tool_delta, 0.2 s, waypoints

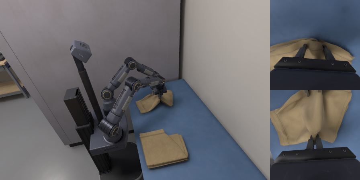R 100 942 1140, -3 98 20, 99 0 16, 7. L 84 1032 1328, 0 100 0, 95 0 30, 58. Base. Camera 1049, -8 58 81, 99 14 0

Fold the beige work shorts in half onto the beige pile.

R500500500500500500498 L500500501500500500490 B500500500
